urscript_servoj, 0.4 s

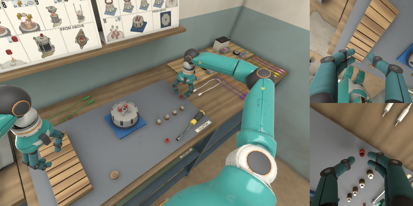R joints 127 91 -103 83 -73 81 -19, 547 -449 60, -1 0 -100, -82 -57 1, 30, tips 0 -24 146, 12 22 146, -12 23 147. L joints 129 77 -71 106 -69 102 1, 479 208 185, 0 0 -100, 50 -87 0, 30, tips 0 24 145, 12 -23 147, -12 -23 147. Torso joints 345. Base. Camera 130 133 692, 50 -47 -73, -60 -79 9
servoj([2.2175, 1.5876, -1.7961, 1.4514, -1.2658, 1.4212, -0.3369]) # right
rq_move(195) # right
set_thumb([0.000, -0.024, 0.146]) # right
set_index([0.012, 0.022, 0.146]) # right
set_middle([-0.012, 0.023, 0.147]) # right
servoj([2.2448, 1.3385, -1.2452, 1.8493, -1.1979, 1.7736, 0.0151]) # left
rq_move(195) # left
set_thumb([0.000, 0.024, 0.145]) # left
set_index([0.012, -0.023, 0.147]) # left
set_middle([-0.012, -0.023, 0.147]) # left
set_torso([0.345])
set_base([0.000, 0.000, 0.0000])

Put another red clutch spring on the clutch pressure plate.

servoj([2.2088, 1.5827, -1.7960, 1.4400, -1.2656, 1.4138, -0.3458]) # right
rq_move(196) # right
set_index([0.012, 0.023, 0.146]) # right
set_index([0.012, -0.022, 0.147]) # left
